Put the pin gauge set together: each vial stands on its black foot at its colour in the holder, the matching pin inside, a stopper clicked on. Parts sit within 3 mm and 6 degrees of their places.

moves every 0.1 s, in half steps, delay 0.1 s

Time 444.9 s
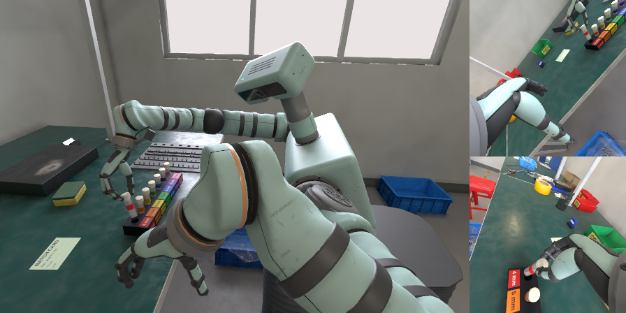C526 R432594387527595483429508430014t513525605i520553605m506551604e483569463 L479575309500600501598500480080t513510603i518411604m503410605e556569272

R495496496518496484500
R501496494504500499500
R514496505483504520500e499518563
R507496510496500505500
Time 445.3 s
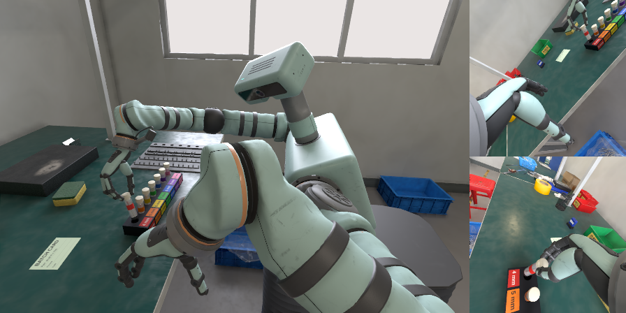C526 R432595387526595483429507430014t513525605i520553605m506551604e484569464 L479576309500600501598500480080t513510603i518411604m503410605e556569272

R496496498518496484500
R504496495506500498500
R514496505484504519500
R506496508496500505500
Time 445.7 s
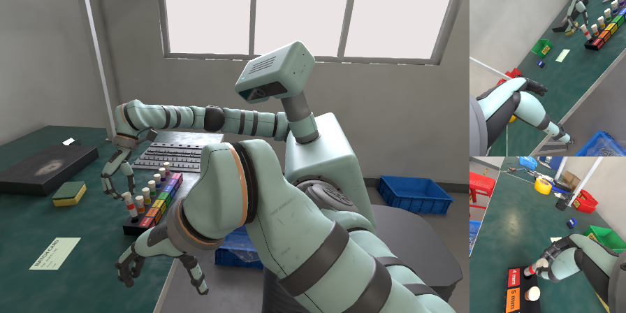C526 R433594387525596485428508431014t513525605i520553605m506551604e484567464 L479576309500600501598500480080t513510603i518411604m503410605e556569272

R495496496518496484500
R502496496504498499500
R512496506483502520500
R506496508496502505500
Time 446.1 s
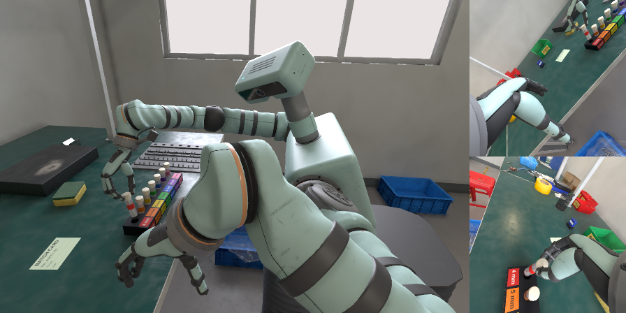C526 R433594387524596485429507430014t513525605i520553605m506551604e484567464 L479576309500600501598500480080t513510603i518411604m503410605e556569272

R495496496517498482500
R501496494505500496500
R515496506481504522500
R515496516480502523500
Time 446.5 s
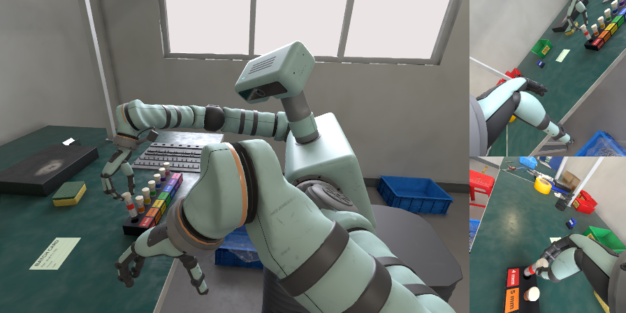C526 R433594387523596485428507431014t513525605i520553605m506551604e484567464 L479576309500600501598500480080t513510603i518411604m503410605e556569272

R508496511
hold
hold
hold
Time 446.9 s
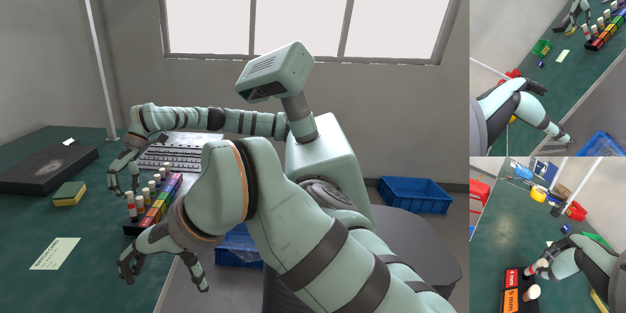C526 R434594389516596479428497431014t513525605i520553605m506551604e484570473 L479575310500600500598500480080t513510603i518411604m503410605e556569272

hold
Ri500496499m499491496
hold
hold
